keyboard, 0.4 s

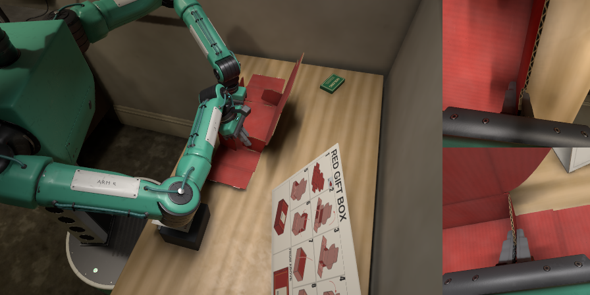R 21 853 658, 48 85 -20, -35 -1 -94, 3. L -29 888 831, 4 100 -2, -94 5 34, 3. Base. Camera 905, -7 80 60, 100 8 0

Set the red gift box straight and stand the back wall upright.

R> a9 f13 w3 L> x3
